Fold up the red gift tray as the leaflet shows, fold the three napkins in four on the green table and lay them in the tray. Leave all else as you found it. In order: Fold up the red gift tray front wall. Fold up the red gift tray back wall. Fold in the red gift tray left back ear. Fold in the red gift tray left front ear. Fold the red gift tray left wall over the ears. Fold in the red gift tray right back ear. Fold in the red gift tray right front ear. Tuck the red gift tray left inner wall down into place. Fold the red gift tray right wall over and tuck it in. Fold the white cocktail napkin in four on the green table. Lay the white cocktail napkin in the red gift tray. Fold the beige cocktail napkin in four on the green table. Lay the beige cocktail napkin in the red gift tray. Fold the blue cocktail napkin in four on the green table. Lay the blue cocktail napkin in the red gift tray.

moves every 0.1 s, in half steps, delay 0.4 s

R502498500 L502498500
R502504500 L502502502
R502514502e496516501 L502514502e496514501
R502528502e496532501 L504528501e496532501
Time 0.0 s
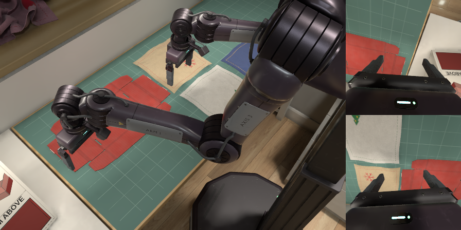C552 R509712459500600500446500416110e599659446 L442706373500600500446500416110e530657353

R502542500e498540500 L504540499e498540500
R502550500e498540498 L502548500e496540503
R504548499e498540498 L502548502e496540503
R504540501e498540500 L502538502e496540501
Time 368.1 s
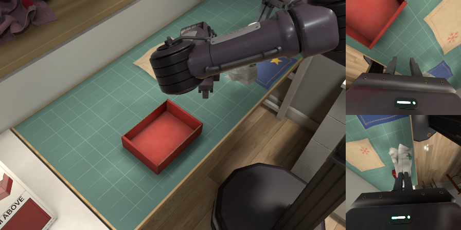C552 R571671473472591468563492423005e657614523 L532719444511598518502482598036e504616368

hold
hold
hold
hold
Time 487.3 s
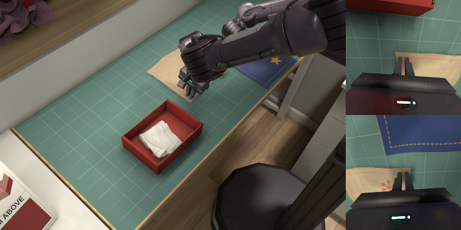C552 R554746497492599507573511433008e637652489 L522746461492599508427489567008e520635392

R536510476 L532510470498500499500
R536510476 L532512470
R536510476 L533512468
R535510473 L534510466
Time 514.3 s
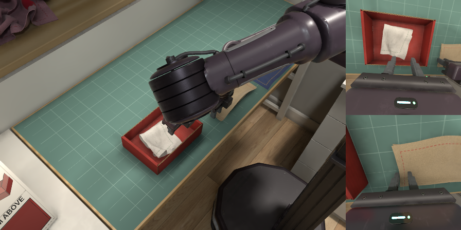C552 R544747442500600506567495574021e615653468 L506721406490597520567491574041e506599338

R514508512505500496500
R513508509505500496496
R513508509505500496500
R511508508
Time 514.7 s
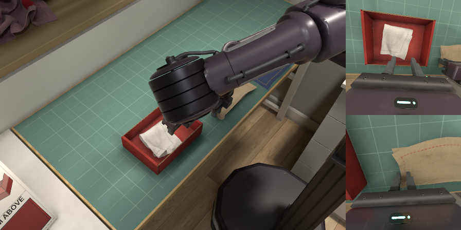C552 R545747442501600508566493575013e615652468 L506721406490597520567491574041e506599338

R513508509
R514508512
R513506509
hold
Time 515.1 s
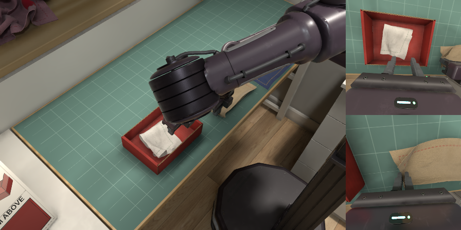C552 R545747443503599510566491574007e614652468 L506721406490597520567491574041e506599339

R509508505501500498495
R509508505
hold
R509506505
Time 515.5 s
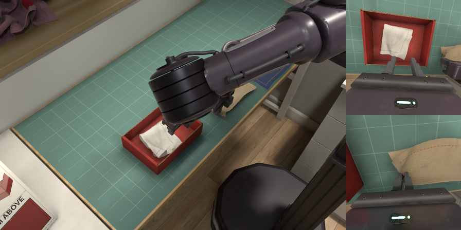C552 R546747444503599510566491574007e615653468 L506721406490597520567491574041e506599339

hold
hold
hold
hold
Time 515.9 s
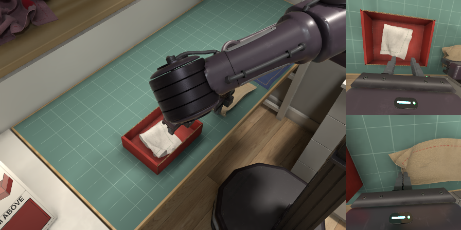C552 R546746444504599510566490574002e615652468 L506721406490597520567491574041e506599339

hold
R508500502500500500500
R509490505499500502500
R509478505495500504500
R510470507493500505500
R513468509493500505500
R514468512493500505500
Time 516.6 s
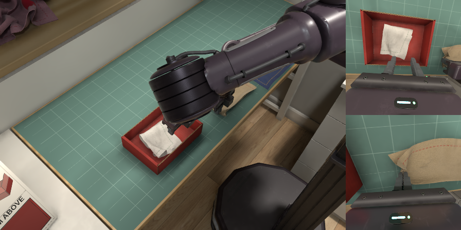C552 R546746444504599510566490574002e615653469 L506721406490597520567491574041e506599338

R515470515490500506500
R516474517490500506500
R517480518490500506500
R520486518490500506500
